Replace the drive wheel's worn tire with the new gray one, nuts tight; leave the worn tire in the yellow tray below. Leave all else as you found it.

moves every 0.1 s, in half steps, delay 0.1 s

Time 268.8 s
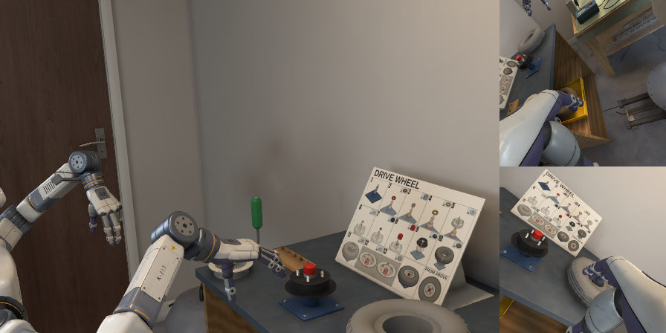C513 R491631551532594514586465538096t515491624i521603625m504603626r488603622l472602603e430627462 L382643675494600506433491573096t515512623i524394624m506394626r490460566l478461560e307640704

R502502501
hold
hold
hold
B503500499
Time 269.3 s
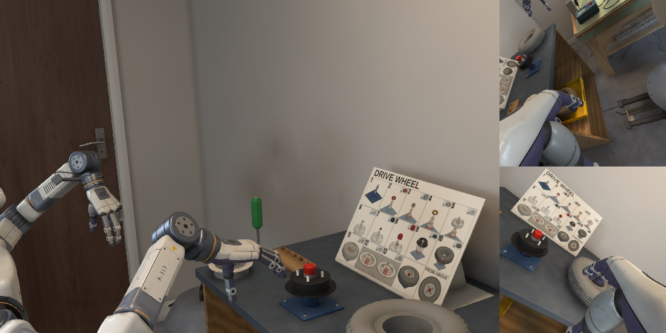C513 R492631551532594514586465538096t515491624i521603625m504603626r488603622l472602603e430627462 L382643675494600506433491573096t515512623i524394624m506394626r490460566l478461560e307640704

B512500494
B525500488
B537500482
B547501477
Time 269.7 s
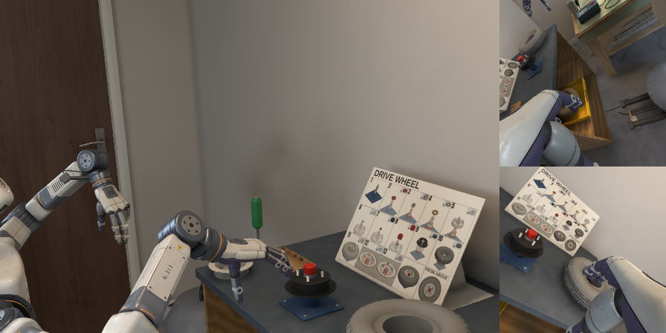C513 R499631550532594513587465535096t515491624i521603625m504603626r488603622l472602603e435627463 L394643677494600506435492575096t515512623i524394624m506394626r490460566l478461560e320640709

R504502502 B556502473
B560503471
B562505469
B562506469
